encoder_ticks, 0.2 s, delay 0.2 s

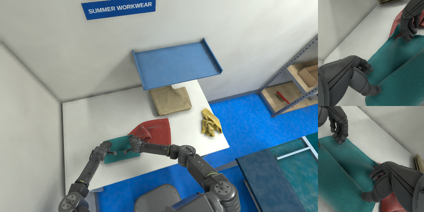R joints 42 7 -72 64 20 -61 71, 532 18 35, -18 12 -98, 98 -10 -19, 43, tips 13 12 105, 18 67 106, 3 67 105, -11 67 102, -23 69 92. L joints 55 31 -87 65 56 -38 30, 573 170 39, -18 0 -98, -94 28 18, 43, tips 13 -12 105, 18 -67 105, 3 -67 105, -10 -67 102, -23 -69 92. Torso joints 871. Base. Camera 213 36 1214, 40 -25 -88, -43 -90 6
2527,2131,1232,2777,2275,1348,2851,43,13,12,105,18,67,106,3,67,105,-11,67,102,-23,69,92,2670,2403,1053,2784,2687,1619,2392,43,13,-12,105,18,-67,105,3,-67,105,-10,-67,102,-23,-69,92,871,0,0,2048

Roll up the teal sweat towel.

2506,2159,1212,2880,2198,1300,2907,43,13,12,105,18,67,106,4,68,105,-11,67,102,-23,68,92,2638,2481,1072,2913,2557,1634,2511,43,13,-11,105,18,-67,106,3,-67,105,-10,-67,102,-23,-69,92,871,0,0,2048
